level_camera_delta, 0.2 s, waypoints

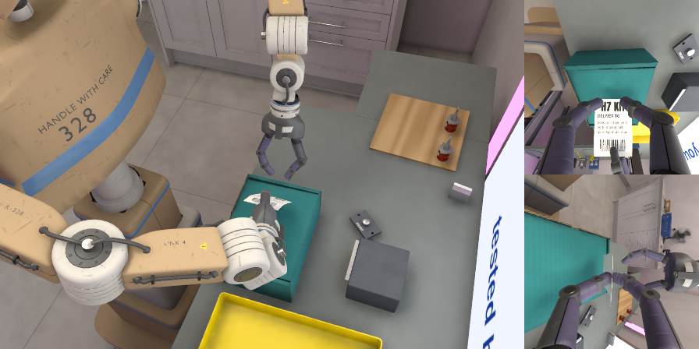R -55 783 505, -2 56 83, 20 -81 56, 0, tips 0 -6 144, 0 6 145. L -20 812 610, -11 94 -33, 95 0 -33, 24, tips 0 20 146, 0 -20 146. Base. Camera 985, -6 80 60, 100 7 0

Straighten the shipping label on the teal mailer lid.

R500501501500500500500t500507496i500490495 L500500500500500500501t500501500i500500500 B500500500
